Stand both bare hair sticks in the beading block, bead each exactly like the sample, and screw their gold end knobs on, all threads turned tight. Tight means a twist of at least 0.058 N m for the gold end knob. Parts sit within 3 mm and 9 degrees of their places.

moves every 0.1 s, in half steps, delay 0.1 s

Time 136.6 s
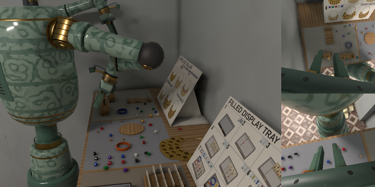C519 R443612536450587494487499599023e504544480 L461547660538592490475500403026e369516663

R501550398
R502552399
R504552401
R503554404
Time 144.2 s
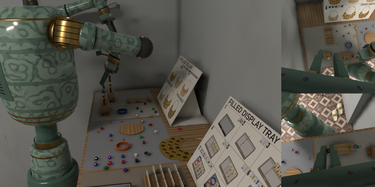C519 R441604602450586492483500599010e498547540 L461547660538592491475500403026e369516663

R500528500502500499513
hold
R499504498500500500500
hold
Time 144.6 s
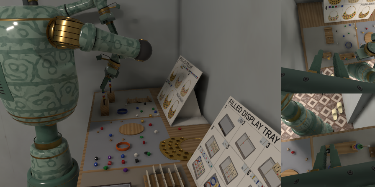C519 R441609602451587492483500599010e497550540 L461547660538592491475500403026e369516663

hold
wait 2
R499498498
hold
hold
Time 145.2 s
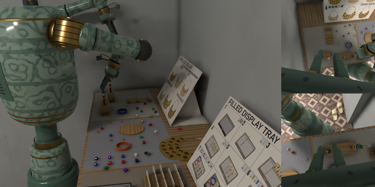C519 R441609602451587492483500599023e497550540 L461547660538592491475500403026e369516663

R508496501
R518494504
R535496509500506500500
R548502516500514500500
R562512528500532500500
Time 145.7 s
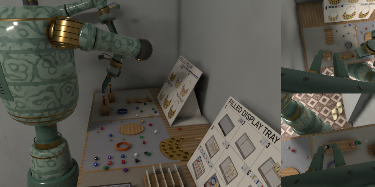C519 R447609603450587493486500599023e498549539 L461547660538592491475500403026e369516663

R568524535500550500500
R571530539500562500500
R568532538502568499500
R564530536500570497500
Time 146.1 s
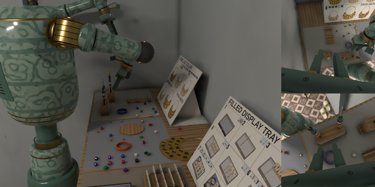C519 R459613610450586508517500599023e499552535 L461547660538592491475500403026e369516663

R560528534502568499500
R560528534502568499500
R558530536502568499500
R558528536502568499500
